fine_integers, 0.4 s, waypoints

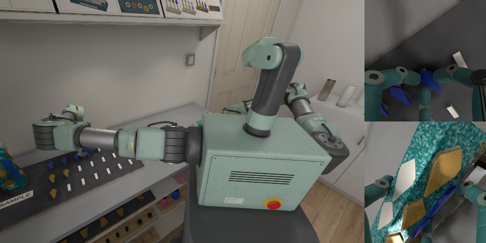R 577 22 58, 50 42 -76, -58 -48 -65, 89, tips 0 -59 147, 39 28 147, -41 28 146. L 307 692 19, 0 0 -100, 58 -82 0, 19, tips 0 21 133, 13 -9 132, -13 -8 132. Base. Camera -335 196 659, 84 0 -54, 3 -100 5
57666,2197,5790,-22362,10510,-3919,8878,0,-5940,14666,3931,2784,14656,-4124,2756,14634,30678,69235,1854,29947,9487,53,1903,0,2127,13323,1321,-857,13218,-1303,-844,13199,0,0,0

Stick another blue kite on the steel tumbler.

57661,2162,5820,-22367,10501,-3921,7383,0,-4637,14662,3256,1872,14545,-3584,2048,14605,30672,69241,1826,29950,9491,49,395,0,1589,13009,1097,-405,12949,-1105,-472,13033,22,5,-1
